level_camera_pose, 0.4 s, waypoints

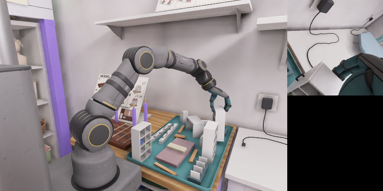R 339 273 751, 0 100 1, 96 0 -28, 31, tips 12 15 104, 20 59 106, 5 58 105. Base. Camera 438, 0 26 97, 100 2 0
R585568438500600501596500472031t500500500i500500500m500500500 B500500500

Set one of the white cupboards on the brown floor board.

R585562438500600500596500472027t500502500i500497500m500500501
